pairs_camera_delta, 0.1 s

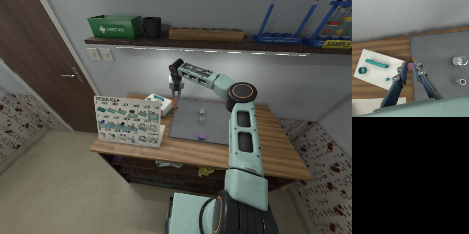R 2 -167 878, -2 34 94, 100 0 2, 21. Base. Camera 690, 0 -69 -72

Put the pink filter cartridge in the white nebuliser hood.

grip=-21 | base forward=+0 left=+33 turn_left=+0.0
